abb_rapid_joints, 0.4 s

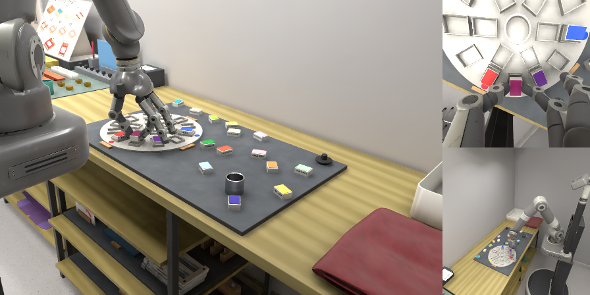R joints -45 29 -23 127 10 29 65, 460 161 61, 6 -4 -100, 44 -90 6, 21, tips 0 -24 176, 30 94 176, 0 20 177, -30 95 176. Torso joints 780. Base. Camera -212 -668 492, 72 56 -41, 63 -78 4
MoveAbsJ [-44.7,29.0,-22.9,126.9,10.5,28.6,65.4], vmax, fine, tool0;
g_MoveTo 20.8;
Set_thumb [0.0,-24.2,175.6];
Set_index [30.3,94.2,175.9];
Set_middle [0.0,19.9,177.5];
Set_ring [-30.3,94.9,176.4];
Set_torso [780.1];
Set_base [0.0,0.0,0.0];

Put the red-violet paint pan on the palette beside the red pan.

MoveAbsJ [-43.6,30.7,-21.5,126.7,12.1,26.7,65.0], vmax, fine, tool0;
g_MoveTo 6.1;
Set_thumb [0.0,-15.4,172.9];
Set_index [30.3,94.3,175.8];
Set_middle [0.0,6.3,172.9];
Set_ring [-30.3,94.4,176.6];
Set_base [0.1,0.0,0.0];
